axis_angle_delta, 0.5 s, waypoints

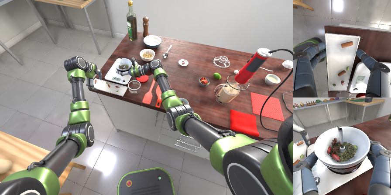R 788 36 59, 71 61 -35, 65 -76 0, 99, tips 0 -57 145, 12 59 147, -12 58 146. L 718 226 16, 2 -1 -100, 89 -45 2, 72, tips 0 44 146, 12 -46 147, -12 -46 147. Base. Head -9 56. Camera 107 -10 696, 55 -8 -83, -15 -99 0

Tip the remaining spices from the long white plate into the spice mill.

right position: 0.0 0.0 0.1; gripper: 8.4; thumb: 0.0 2.8 0.0; index: 0.0 -2.3 0.1; middle: 0.0 -2.6 0.1
left position: 0.0 0.0 0.0; gripper: 5.6; thumb: 0.0 -1.4 -0.2; index: 0.0 1.4 -0.1; middle: 0.0 1.4 -0.1
base: 0.0 0.0 0.0
